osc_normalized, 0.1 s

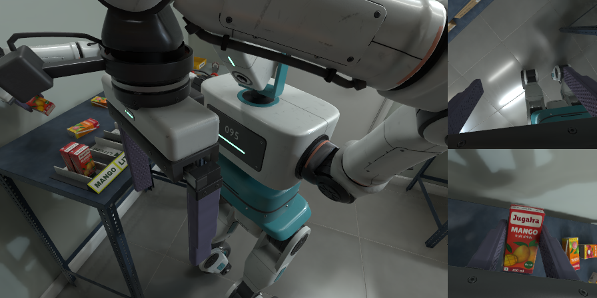R 470 -684 129, -19 -60 -77, -79 -37 49, 49. L 412 157 313, 0 0 -100, 0 -100 0, 128. Base. Camera 501 343 573, -55 -57 -61, -75 66 6

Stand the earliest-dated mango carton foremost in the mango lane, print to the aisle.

[0.052, 0.032, 0.050, -0.121, -0.090, -0.092, 0.26, 0.000, 0.000, 0.000, 0.000, 0.000, 0.000, -1.00, 0.000, 0.000, 0.000]
